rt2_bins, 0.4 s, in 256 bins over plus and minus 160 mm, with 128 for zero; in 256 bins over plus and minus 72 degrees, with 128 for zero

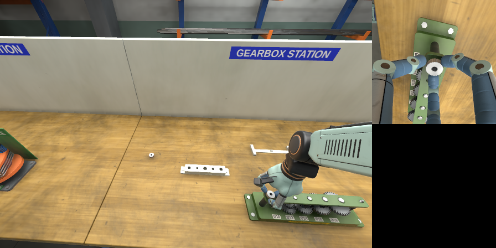R 290 -68 126, 0 0 -100, 95 -30 0, 26, tips 0 -22 145, 18 10 145, -18 10 145. Base. Camera 58 215 646, 75 4 -66, 6 -100 0

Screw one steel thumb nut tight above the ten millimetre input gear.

0 128 128 129 128 128 208 212 128 128 128 128 128 128 129 128 128 128 128 128
